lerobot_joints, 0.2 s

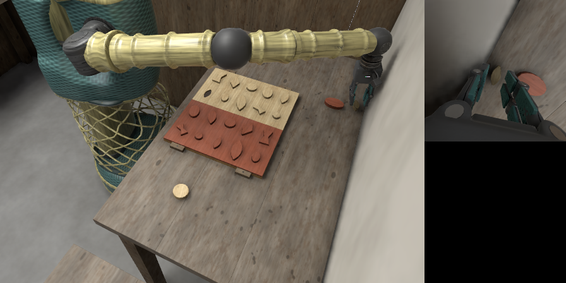R joints 107 4 59 47 -63 -76 -58, 1008 21 47, 12 -2 -99, -99 -9 -12, 36. Torso joints 475. Base. Camera 754 -955 852, -19 59 -78, 95 31 0
{"j1.pos": 106.5, "j2.pos": 4.4, "j3.pos": 59.2, "j4.pos": 47.5, "j5.pos": -62.9, "j6.pos": -76.0, "j7.pos": -58.0, "grip.pos": 32, "t1.pos": 475.2, "forward.pos": 0.0, "left.pos": 0.0, "turn_left.pos": 0.0}

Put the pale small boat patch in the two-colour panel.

{"j1.pos": 106.3, "j2.pos": 4.4, "j3.pos": 59.0, "j4.pos": 47.9, "j5.pos": -63.0, "j6.pos": -75.2, "j7.pos": -58.0, "grip.pos": 32, "t1.pos": 475.1, "forward.pos": 0.0, "left.pos": 0.0, "turn_left.pos": 0.0}
